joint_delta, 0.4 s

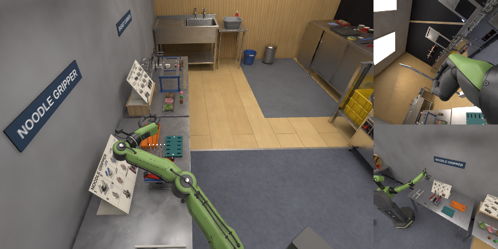R joints 5 112 41 -108 161, 55 -814 1390, -52 -85 8, -85 52 0, 0, tips 18 38 107, 19 53 108, 7 45 64, -11 43 56. Torso joints 591. Base. Camera 324 -84 1973, -41 -64 -65, -83 55 -2

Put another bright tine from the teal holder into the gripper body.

R510480497475487500t501505498i501497498r500500500 B500500500
